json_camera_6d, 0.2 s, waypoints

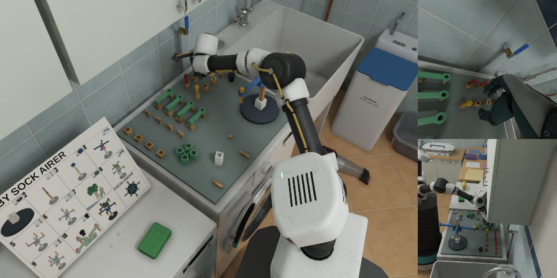R -39 -260 1344, 9 59 80, -32 -74 59, 34, tips 15 22 124, 24 71 125, 7 71 125, -10 40 66, -21 39 59. Base. Camera 1901, 0 -62 -79
{"arm": {"position": [-0.039, -0.260, 1.344], "rotation": [-0.943, 0.311, -0.120, -0.320, -0.742, 0.589], "gripper": 0.034, "thumb": [0.015, 0.022, 0.124], "index": [0.024, 0.071, 0.125], "middle": [0.007, 0.071, 0.125], "ring": [-0.010, 0.040, 0.066], "little": [-0.021, 0.039, 0.059]}, "base": [0.000, 0.000, 0.000]}

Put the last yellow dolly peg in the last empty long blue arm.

{"arm": {"position": [-0.051, -0.249, 1.356], "rotation": [-0.926, 0.348, -0.150, -0.367, -0.725, 0.583], "gripper": 0.034, "thumb": [0.014, 0.022, 0.125], "index": [0.024, 0.072, 0.125], "middle": [0.007, 0.071, 0.125], "ring": [-0.010, 0.040, 0.066], "little": [-0.021, 0.039, 0.059]}, "base": [0.000, 0.000, 0.000]}
